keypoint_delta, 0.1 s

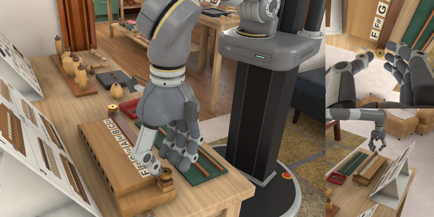R 10 376 473, 0 100 0, 72 0 69, 26, tips 0 -27 175, 30 23 178, 0 23 177, -30 23 177. Camera 476, 1 48 88, 100 -1 0

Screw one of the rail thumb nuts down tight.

R500501500496499497502499503t500498502i500504501m500503501r500503501
